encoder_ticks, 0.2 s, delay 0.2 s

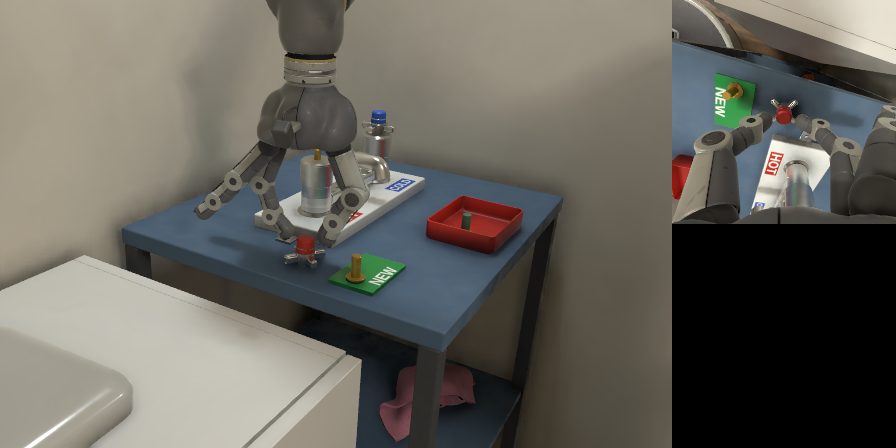R joints -20 40 0 104 -10 41 -14, 567 184 52, 0 0 -100, 92 39 0, 31, tips 0 -28 176, 30 123 158, 0 26 178, -30 125 157. Torso joints 789. Base. Camera 51 741 369, 59 -71 -38, -75 -66 4
1821,2503,2047,3237,1929,2518,1892,31,0,-28,176,30,123,158,0,26,178,-30,125,157,789,0,0,2048

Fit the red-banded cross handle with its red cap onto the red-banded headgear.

1822,2517,2048,3236,1933,2503,1896,31,0,-28,176,30,125,157,0,26,178,-30,124,156,789,0,0,2048
